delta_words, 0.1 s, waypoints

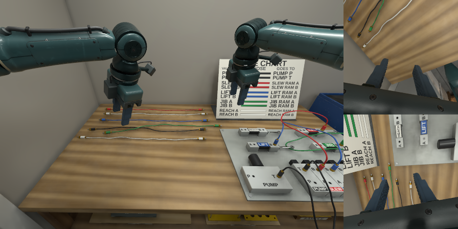R 235 248 478, 14 97 18, 12 16 -98, 50. L -151 248 363, -30 95 12, 58 28 -77, 50. Base. Head 0 34. Camera 1346, 0 56 83, 100 0 0

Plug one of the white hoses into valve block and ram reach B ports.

R right 1 down 1 tipaway 0 L right 1 tipaway 0 B500516500 E498501
